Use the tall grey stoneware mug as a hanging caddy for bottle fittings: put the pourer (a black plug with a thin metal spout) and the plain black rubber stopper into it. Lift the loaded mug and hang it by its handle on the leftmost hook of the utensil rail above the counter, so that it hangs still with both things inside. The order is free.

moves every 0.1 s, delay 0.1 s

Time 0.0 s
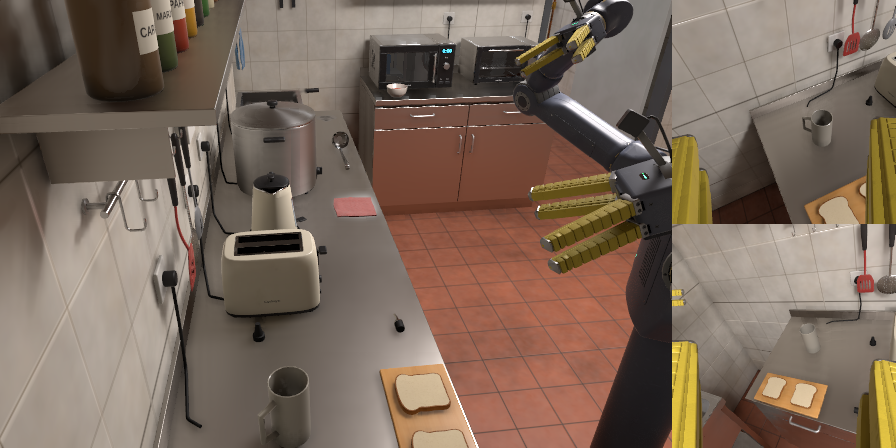C530 R609563532425532442455540580110e643607625 L562583389412544517521504598110e633614317

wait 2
L499501501500501499500
L497503502500503499500
L495506504500505498500
L493508506500507497500e495507500
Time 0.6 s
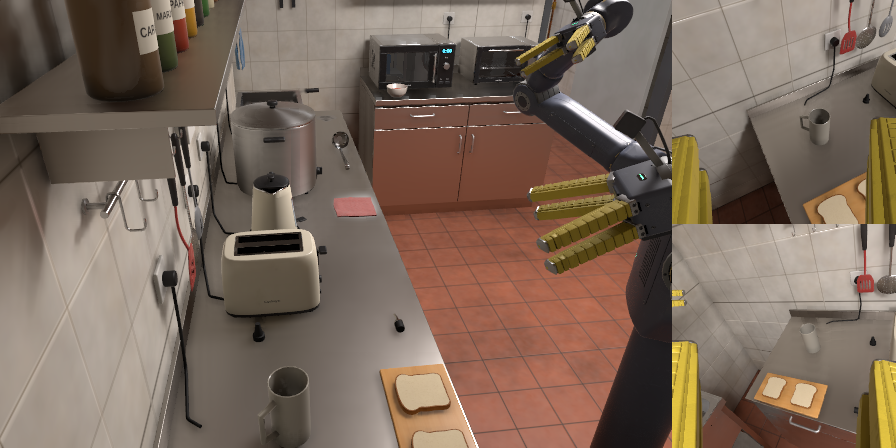C530 R609563532425532442455540580110e643607625 L561584390413546521525504597110e631616318

L491509508500509497500e495508500
L490511510501511497500e491511500
L488513513502513496500e488514501
L488514515502515496500e486515502
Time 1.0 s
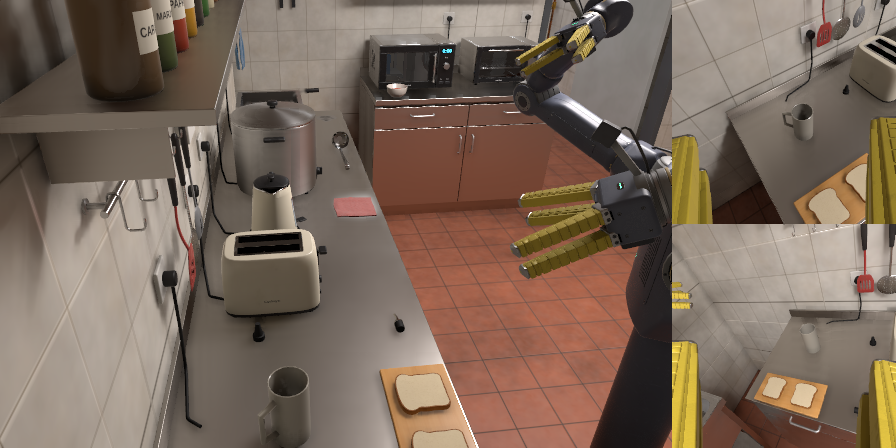C530 R609563532425532442455540580110e643607625 L557589395420550534540501592110e628620318

L487513517503517497500e484517503
L486513520504518497500e483519504
L485513522506519497500e481520505
L485512525508521498500
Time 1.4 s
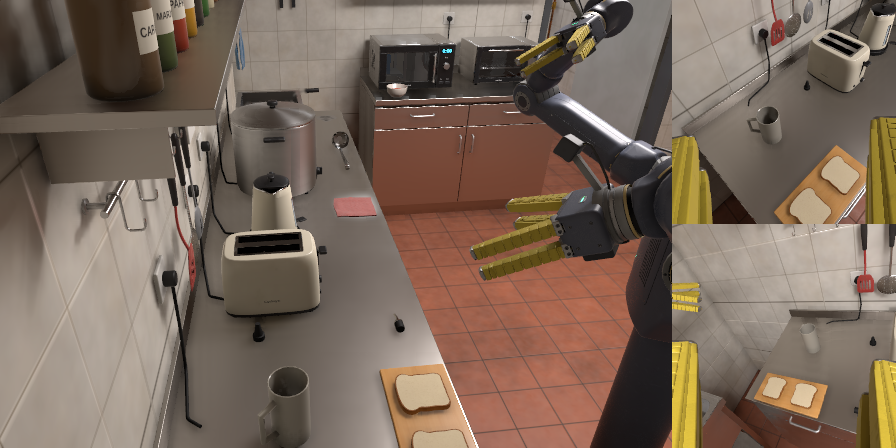C530 R609563532425532442455540580110e643607625 L551595403434550556562494578110e621627319

L484509526510521500500e477524508
L482508528512521501500e475524510
L481504529514521502500e474524512
L478502530517520502500e472525514
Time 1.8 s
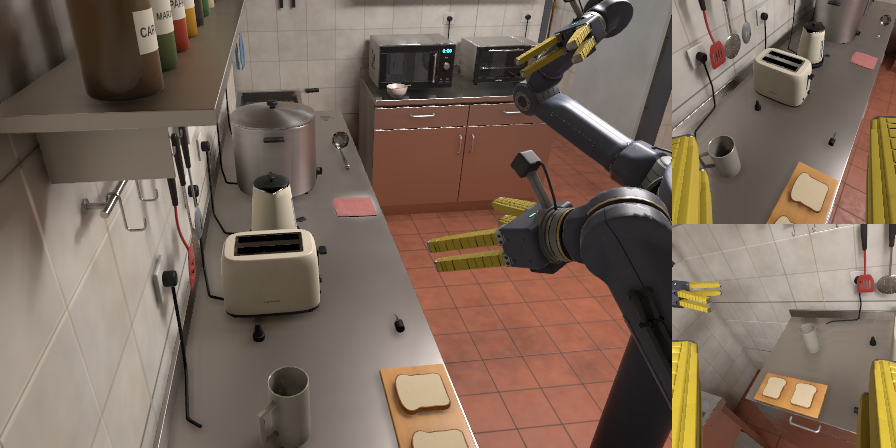C530 R609563532425532442455540580110e643607625 L544598414455539581583484554110e611637323

L475499529519518503500e472524516
L472498529520515504500e472523517
L468497528522512503500e472522519
L463497528523509502500e472522522
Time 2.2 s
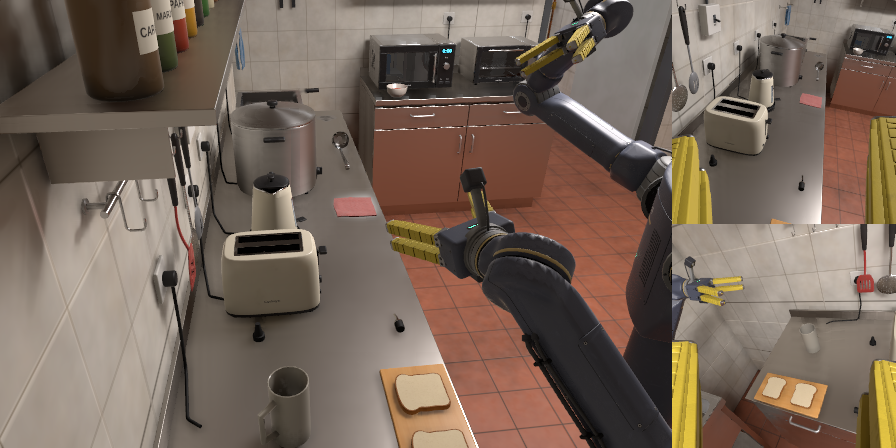C530 R609563532425532442455540580110e643607625 L532597426475512596593476527110e599647330

L457499527523506502500e471521524
L452502527523502501500e471520526
L447507527522498499500e472520528
L443513529520494497500e472518530
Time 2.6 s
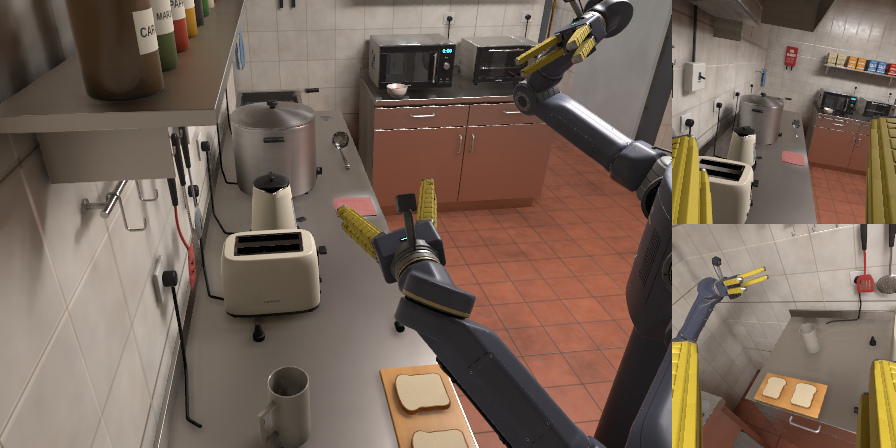C530 R609563532425532442455540580110e643607625 L512598438480480596595471513110e586655342

L439519531517491496500e472516532
L437526533514489494500e473514534
L436535535510487492500e474512536
L438543538506486491500e475510537
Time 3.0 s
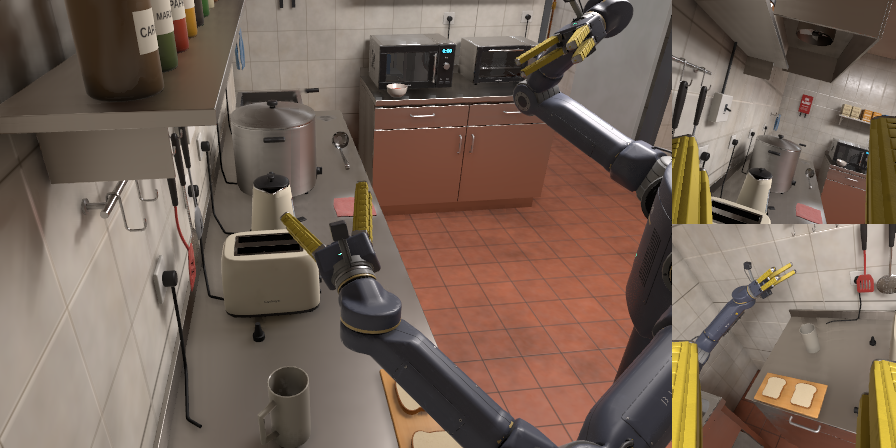C530 R609563532425532442455540580110e643607625 L486608451466463586590461519110e574661356

L441550541502485490500e477508537
L445557543498484489500e478506538
L450562544493484488500e480504538
L457566543489485488500e481502538
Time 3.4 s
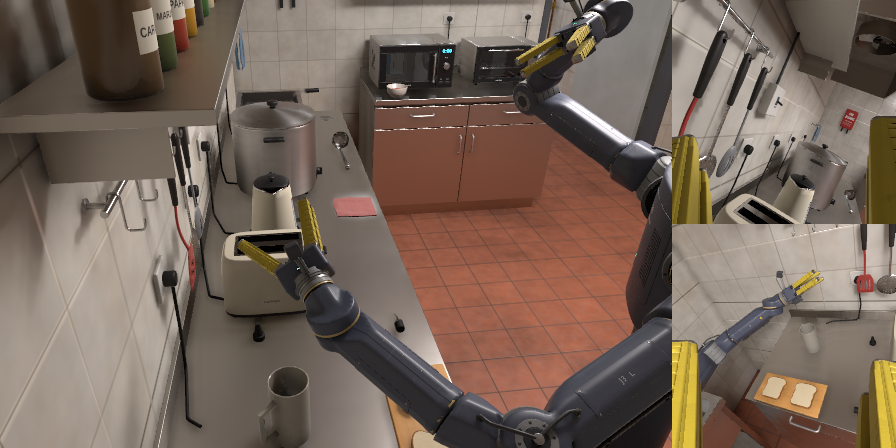C530 R609563532425532442455540580110e643607625 L463631469444471577578449537110e564664373

L464569543487487489500e483500538
L471569541484488489500
L477569538482490489500
L483566534480491490500e488496536
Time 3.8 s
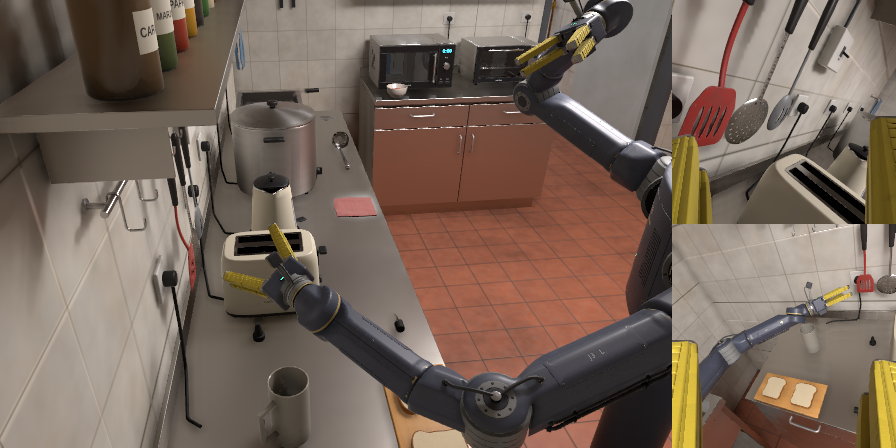C530 R609563532425532442455540580110e643607625 L450656485430493571564449557110e559664385

L489564530479493491500e490495534
L494560526479495491500e491494533
L497554522479496492500e492493531
L501549519479497493500e493492530
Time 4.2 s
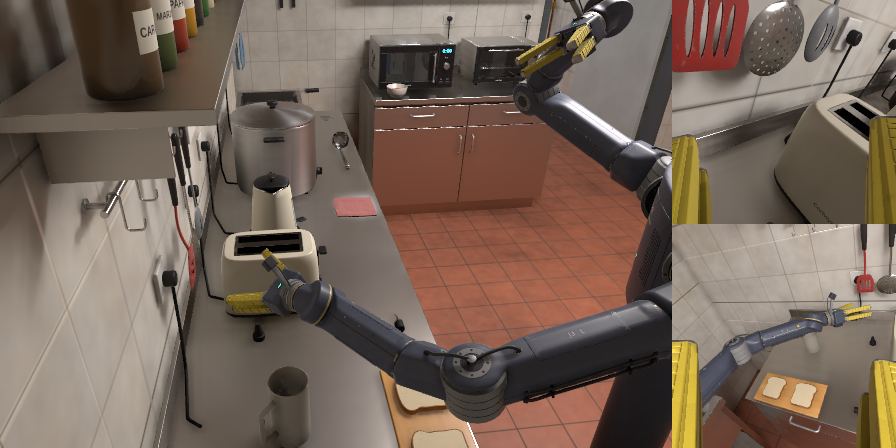C530 R609563532425532442455540580110e643607625 L446682497425522563552461576110e554662400

L503544516480499494500e494492528
L504538512482500494500e495492526
L505534509483500494500e496492524
L505528507484500495500
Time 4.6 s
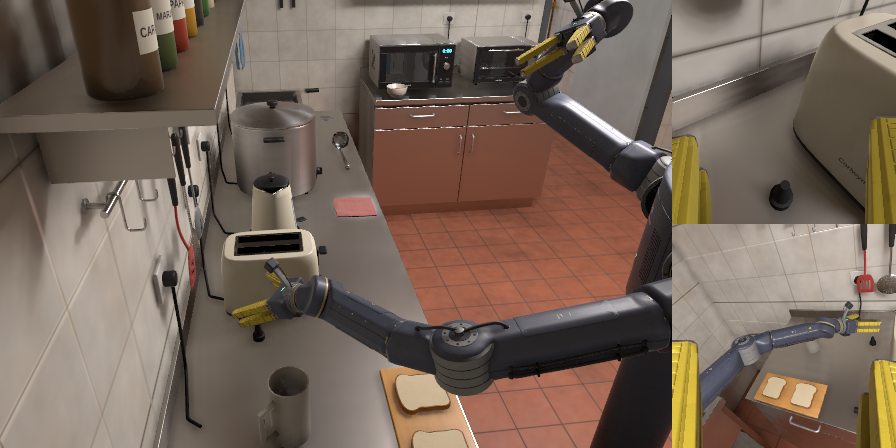C530 R609563532425532442455540580110e643607625 L447702504428546551549481585110e551659414

L505524506486501496500
L505519504488501496500
L505515502489501497500
L505512503491501498500
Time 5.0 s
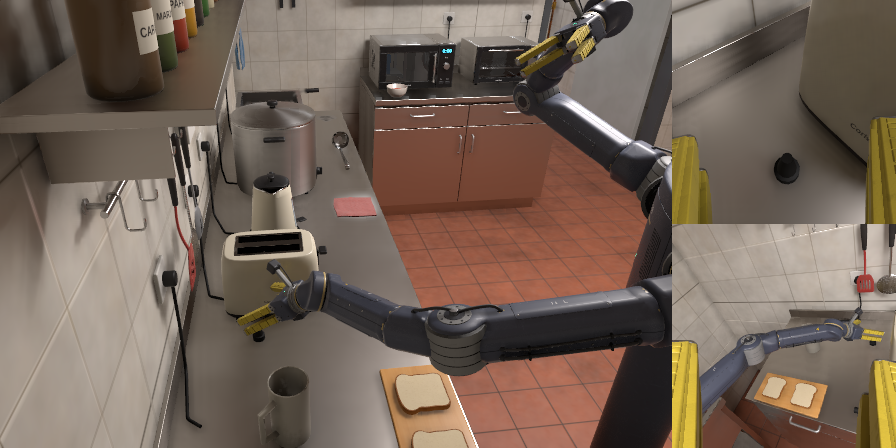C530 R609563532425532442455540580110e643607625 L449710505431557544549493587110e551657420

L503510501493500498500
L502506501495500498500
L501503501
hold
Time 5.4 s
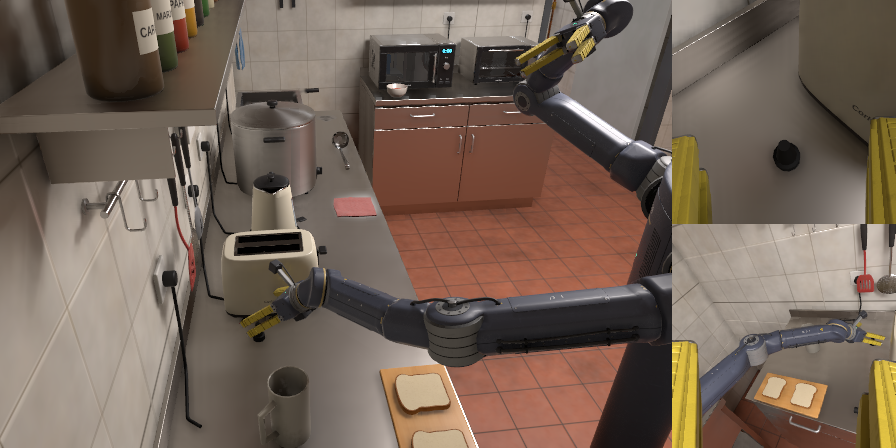C530 R609563532425532442455540580110e643607625 L450713506432563539550500587110e550656425

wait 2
L500500500500500500476
L500501500500500500460
L499503501500500500460
L498505501500500500460
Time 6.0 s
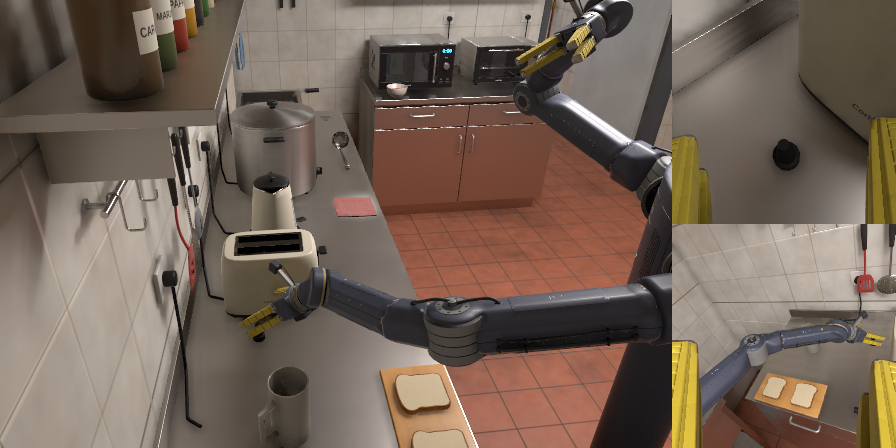C530 R609563532425532442455540580110e643607625 L450714506433563539550500587109e550656425

L497507502500500500460
L496508502500500500462
L495510503
L494512503
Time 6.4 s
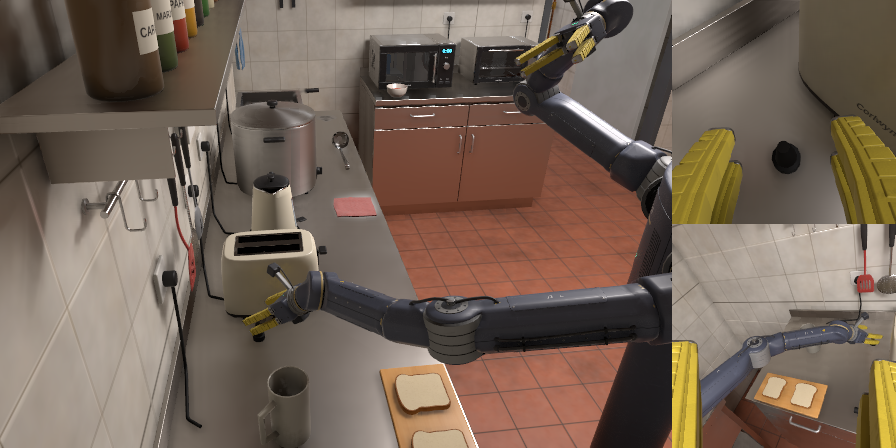C530 R609563532425532442455540580110e643607625 L449717507433563539550500587062e551658428

L493514503
L493514504
L493514503
L494512503
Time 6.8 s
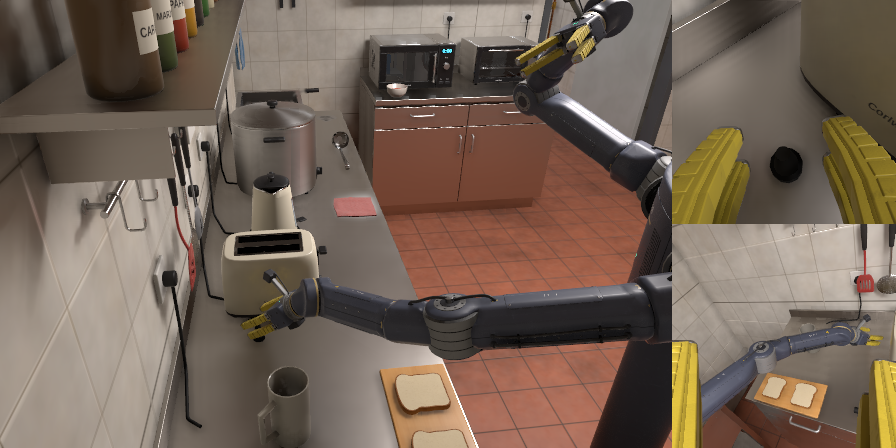C530 R609563532425532442455540580110e643607625 L446723508433563539550500587058e553663437

L496508502
L498505501499500500500
hold
L499501501
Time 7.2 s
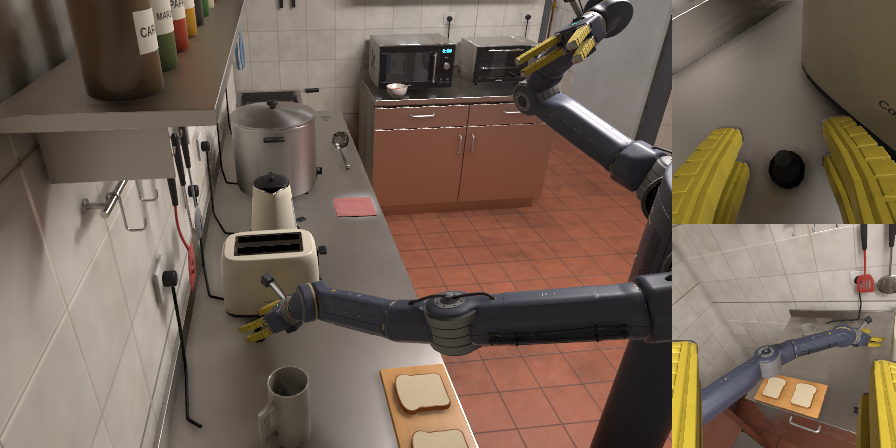C530 R609563532425532442455540580110e643607625 L444726509433563538550500587058e554665440

hold
L500500500500500500460
L500500499500500500460
L500500499500500500460
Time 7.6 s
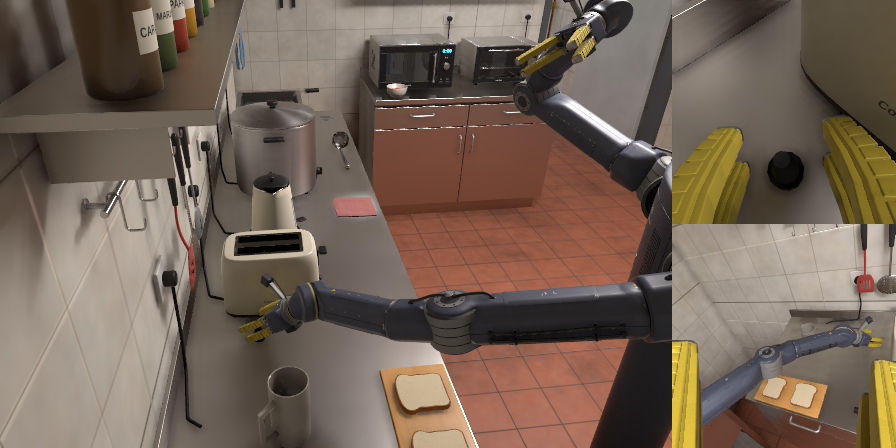C530 R609563532425532442455540580110e643607625 L444726509433563538550500587058e554665441

L500500500
L500500500500500500462
hold
hold
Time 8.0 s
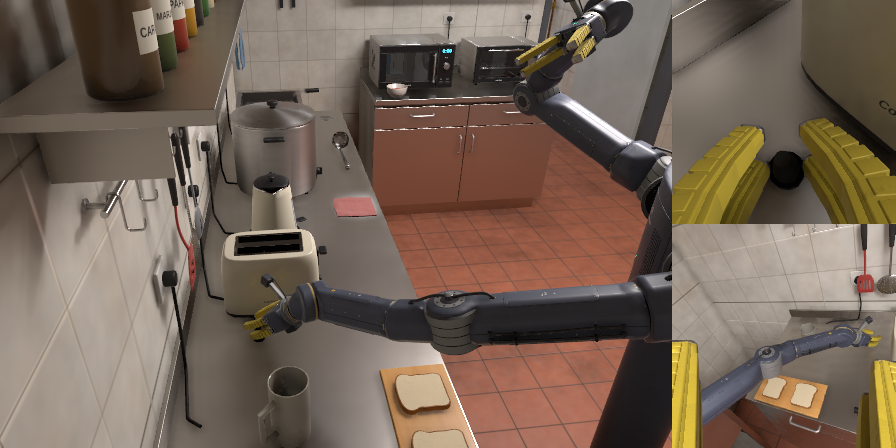C530 R609563532425532442455540580110e643607625 L444726509433563538550500587019e554665441

L500500500
hold
hold
hold
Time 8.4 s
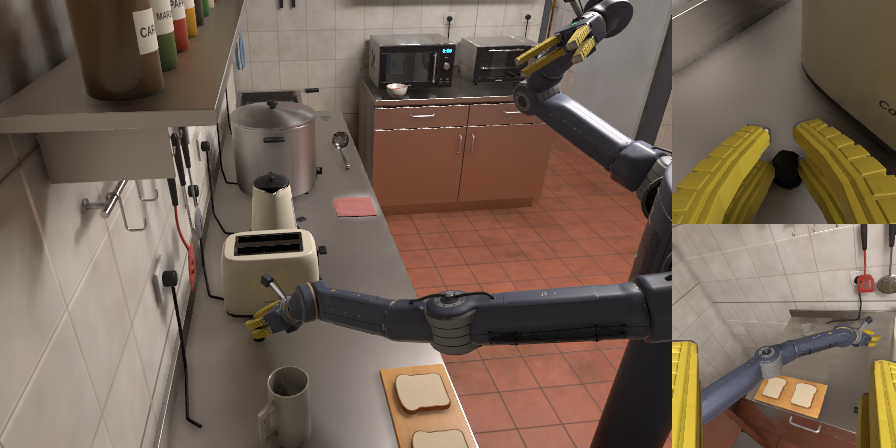C530 R609563532425532442455540580110e643607625 L444726509433563538550500587016e554665441

L500500500500500500495
hold
hold
R498505500501499500500 L501496500
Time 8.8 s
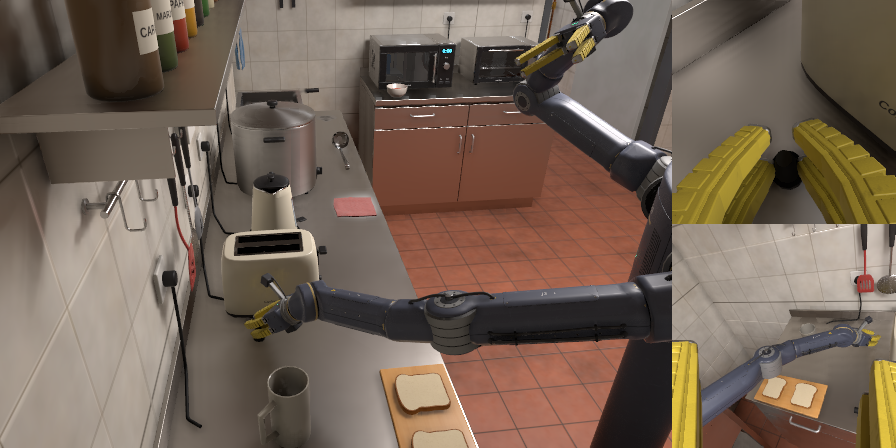C530 R609563532425532442455540580110e643607625 L444726509433563538550500587016e554665441

R494512500502497500500 L502491499
R489524501504493501500 L506484497
R484534502505490501500 L511480495500499500500e492480470
R480543502507488501500 L520479492500497500500
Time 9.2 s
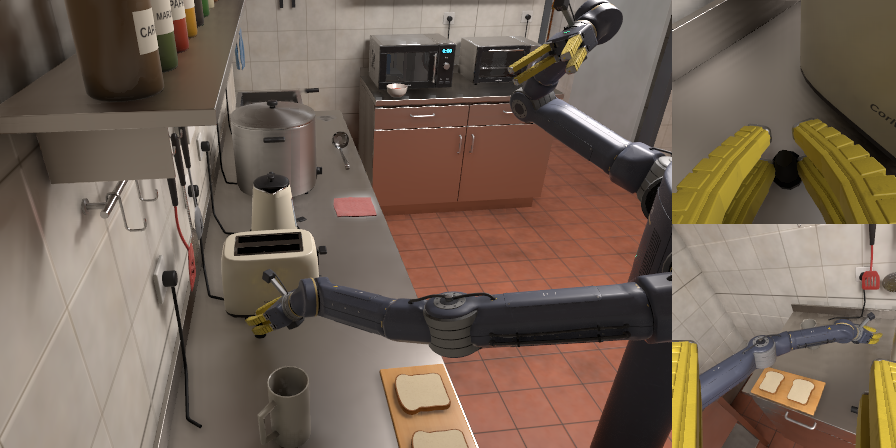C530 R605572532430535437448536577110e641617626 L447720508432563538549501587015e552660433

R477548502508487501500 L530483491500495499500
R476551502508487502500 L540490489500492499500
R476552502508486502500 L547496488500490499500
R476551502508486501500e498543499 L551500487500488500500
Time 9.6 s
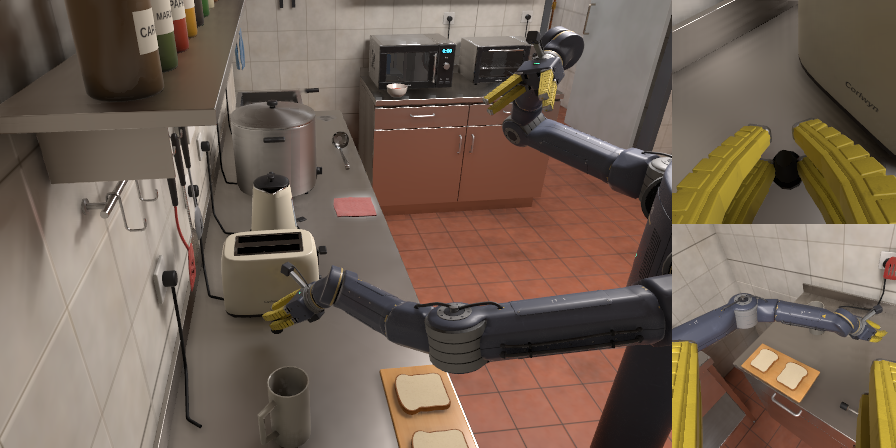C530 R595593533443541429432525569110e640637628 L462715503429563530540500592015e550656416

R476551502508487501500e498538497 L552501487500487500500
R476551502509487501500 L552502488500488500500
R477551502509486501500 L550503488500488500500
R477551502508486501500 L543507489500489499500
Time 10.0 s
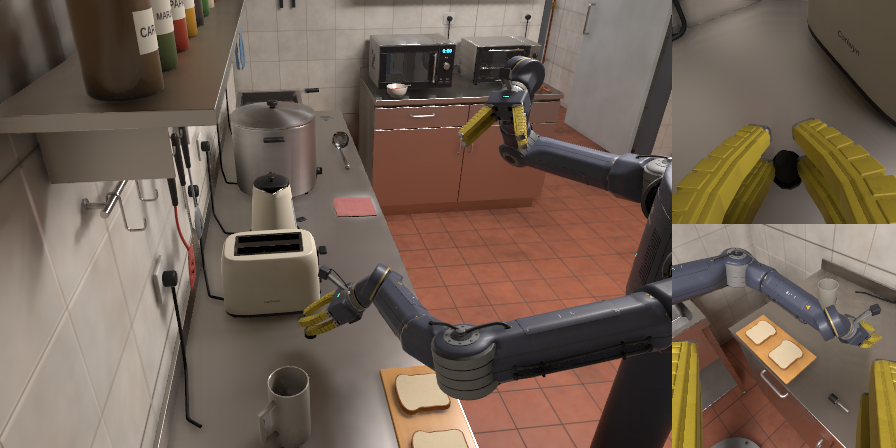C530 R586612534455548425421517558110e640649627 L482715499425563520525500597015e552658408

R476551503508487502500 L534512491499491499500
R476551503509487502500 L522517495
R477551502509487502500 L512520498499497500500
R476551502509487501500 L505519499
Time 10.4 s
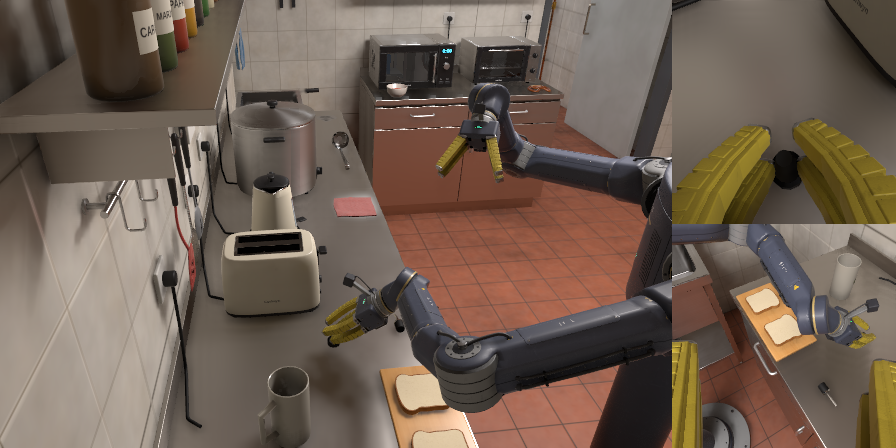C530 R576634535469556423410509543110e640658625 L494720496423563512515500599015e553663406

R476551503509487501500e491510491 L501514500
R476550503509486502500 L500509500500500499500
R477550502508486502500 L500505500
R479545502508488502500
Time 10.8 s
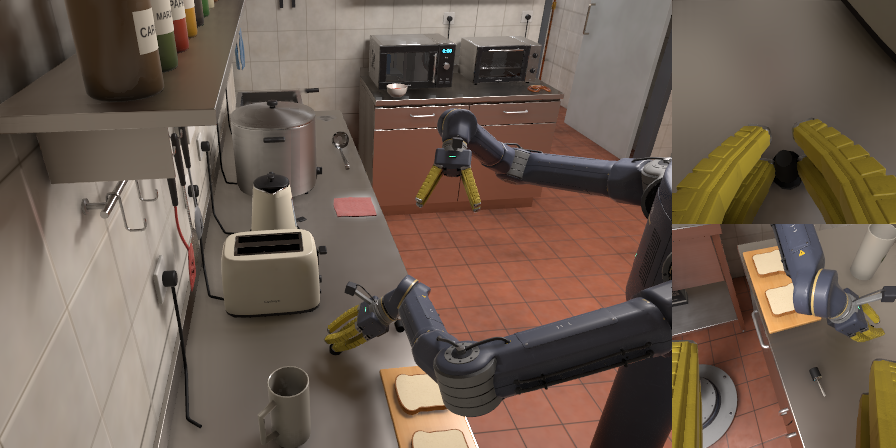C530 R565658536485565425402503522110e635663621 L495726496423563511514500599015e554667407

R482539502507490501500
R487528502505493501500
R492517501503496501500
R497507500
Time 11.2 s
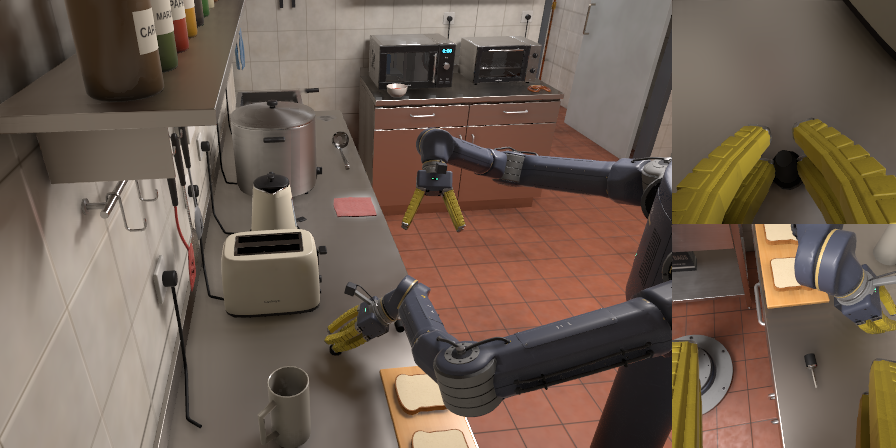C530 R559671536493570429401500510110e632664618 L495726496423563511514500599015e554667407

R499502501
R500500501501500500500
hold
hold
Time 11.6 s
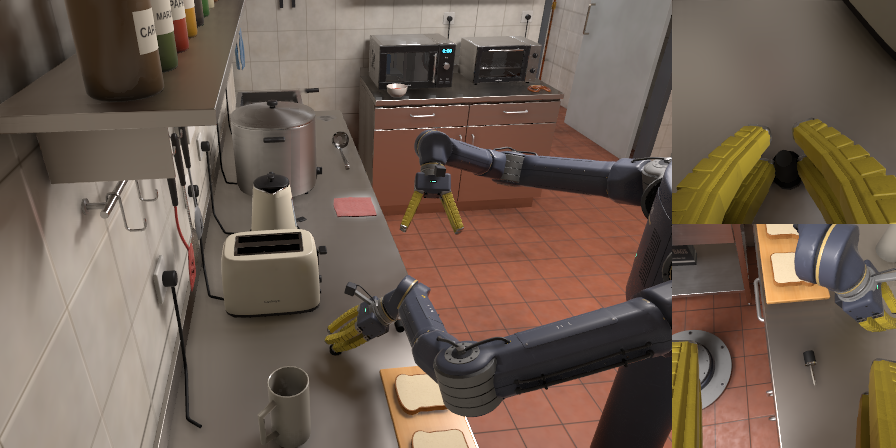C530 R559671536493571430400500510110e631663618 L495726496423563511514500599015e554667407

L500500500500500500534
hold
hold
hold
hold
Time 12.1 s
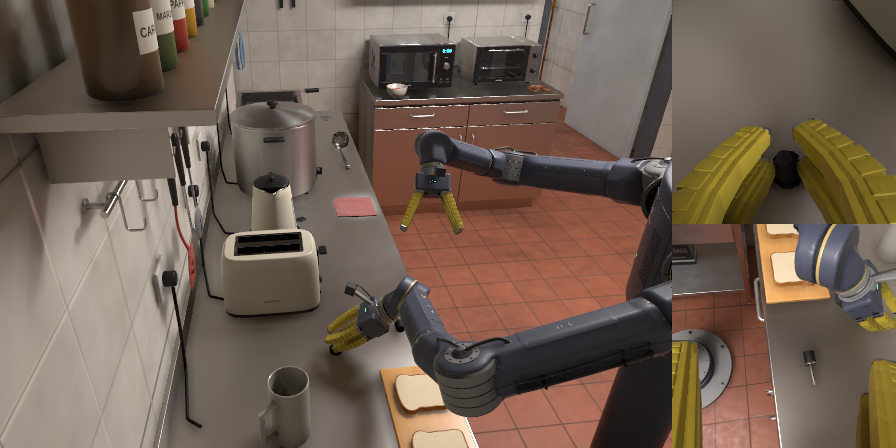C530 R559671536493571430400500510110e631663618 L495726496423563511514500599017e554667407

hold
hold
hold
hold
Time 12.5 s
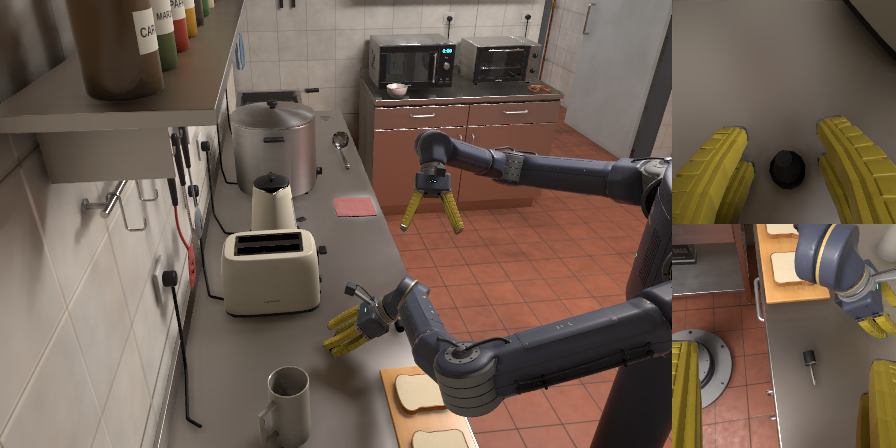C530 R559671536493571430400500510110e631663618 L495726496423563511514500599051e554667407

L501497500
R500500500500500500495 L503493500
R499501500 L507487499
R499502499500500500485 L510482498500500501509
R497506498 L511477494
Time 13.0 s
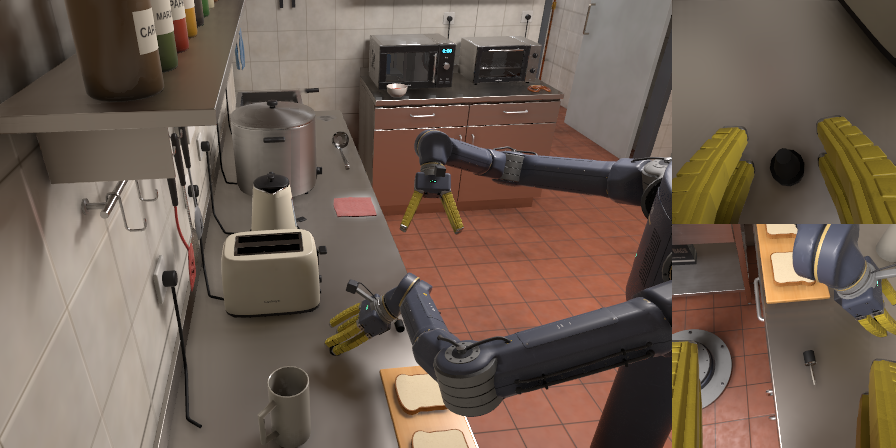C530 R558671537493571430400500510105e631663618 L497722495423563511514500599051e554665405

R494510497500500500485 L512476490500500501519
R491516495 L510478482501499503500
R488521494500499500485 L507484472501499506522e504493473
R485526493 L504492462501499508500
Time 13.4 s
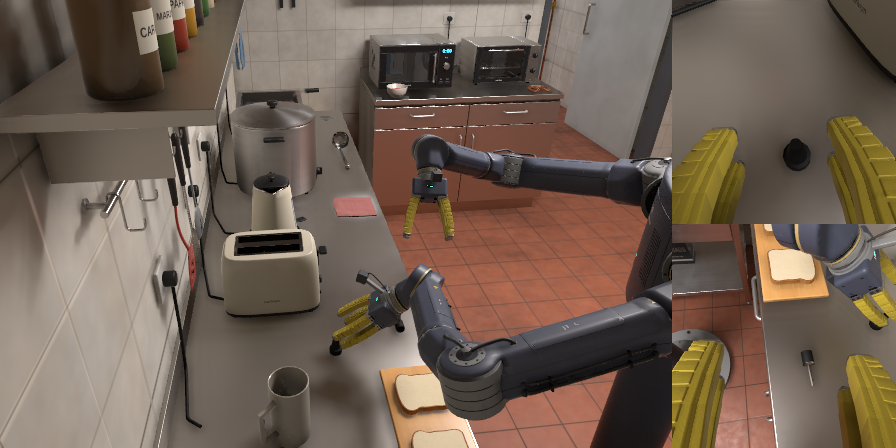C530 R556677535493571430400500510083e629666615 L501712490421560511513500599074e554661397

R484529492500499500485 L501497456501499509512
R484530491 L499501451501498509500
R484530492500500501489 L498501450501498510512
R484530492 L499502449501498511500
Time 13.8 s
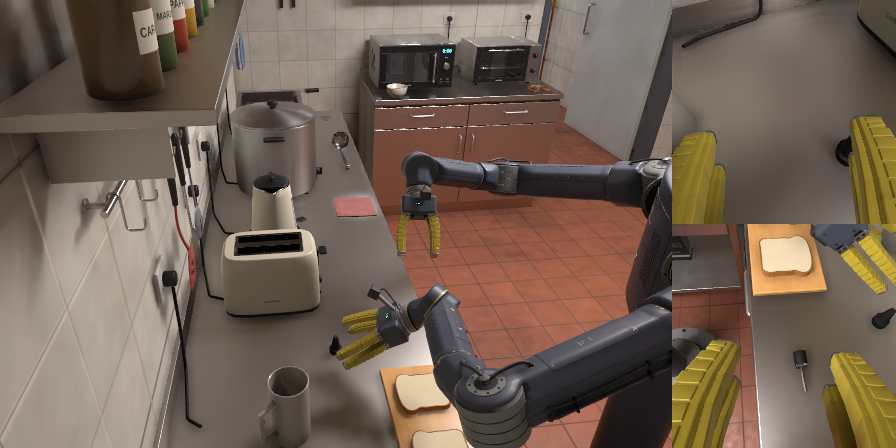C530 R549688532494570429400500508063e626671610 L502711471414549510511500599094e561663379

R484530492501500500500e491515484 L499501449501498511511
R485529491501499500500 L499502449501499510500
R488529491 L498502451501499510500e522497463
R491527490 L496504456501499510500e520497470
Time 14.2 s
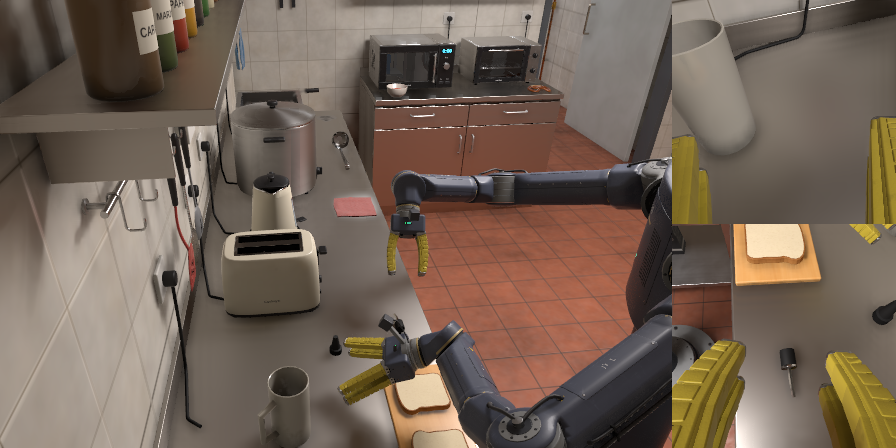C530 R542701528495571429400500507059e622677603 L502712449407536509510500600110e571663362

R494526489 L492506462501498508500
R497526488 L486509471501499506500
R499524489 L482511481501499504500
R499520491 L481512491
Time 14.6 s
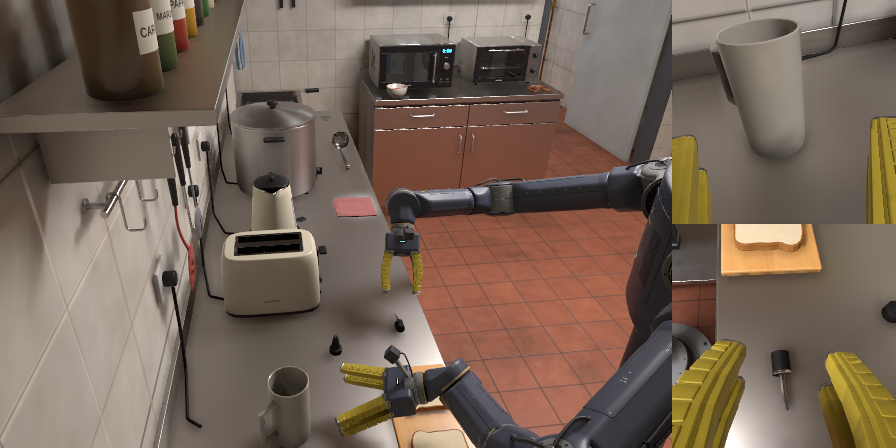C530 R540712523495571430400500507059e622682599 L497714435404525508508500600110e575663355

R499516492 L482511497500500501500
R499511494 L486507501
R500507497 L492505501
L496502501
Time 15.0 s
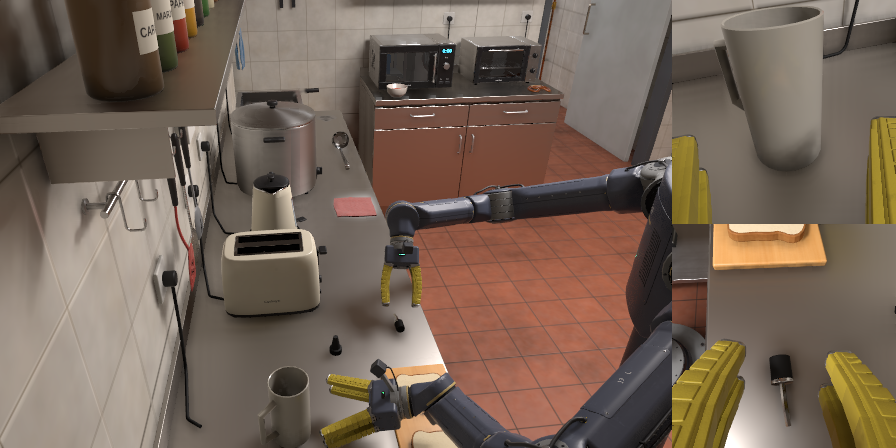C530 R540718520495571430400500507059e621685597 L491719434403524508508500600110e574665357

L499501500
R500500500
hold
hold
R500502499 L497501500
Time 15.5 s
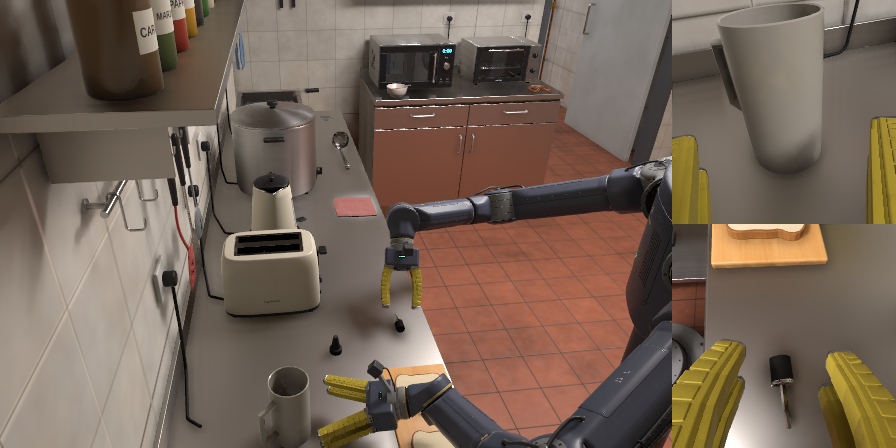C530 R540719520495571430400500507059e621685597 L490719434403524508508500600110e574665357

R500503498 L494502500
R500507496 L489504501
R500510495 L484506502500499500500
R499513494 L480507502
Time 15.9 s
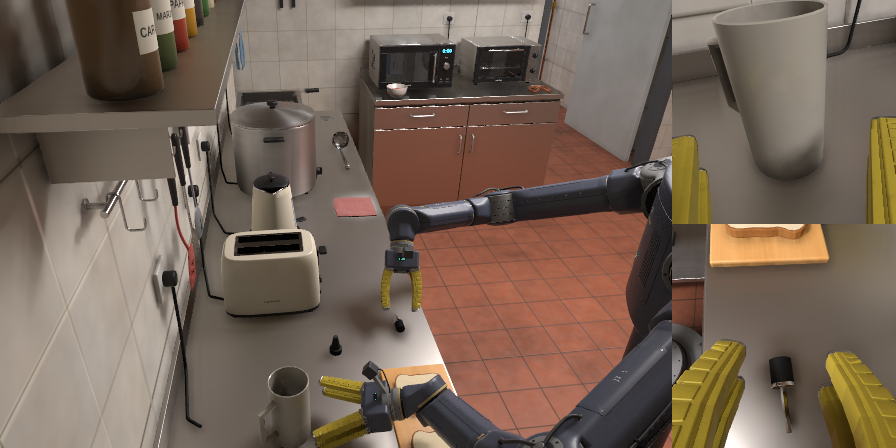C530 R540722519495571430400500507059e621687596 L486721434403524507507500600110e573666360

R499513493 L479506502e491499512
R499514492 L479503501
R500514493 L480501502
R500513494 L482501501
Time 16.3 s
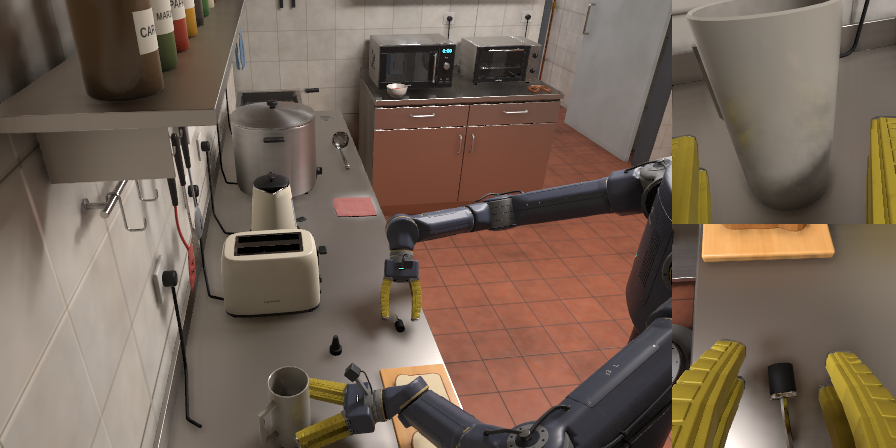C530 R540727516495571430400500507059e621689593 L477722434403524507507500600110e569666364

R500511494 L485500501
R499508496 L489500501
R499505498 L493500501
R500502499
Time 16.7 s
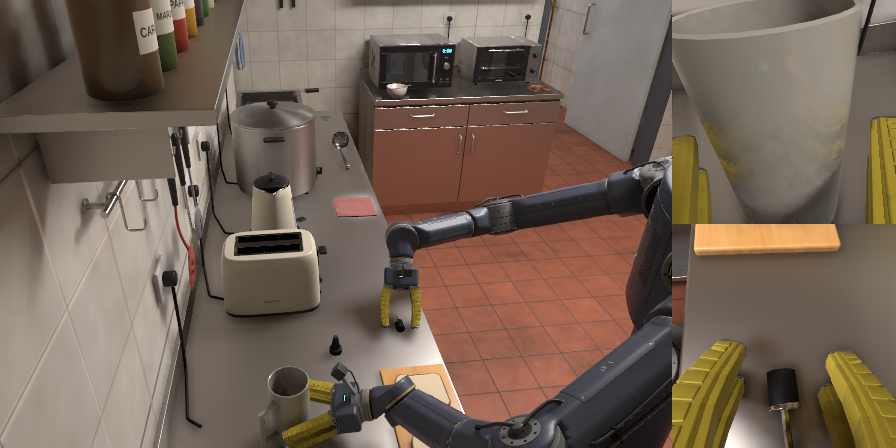C530 R540731514495571430400500507059e621691591 L472722435403524507507500600110e568665367

R501500499499499500500
hold
R500500500500500500460 L500500500500500499460
R500500500500500500460 L500500500500500499460
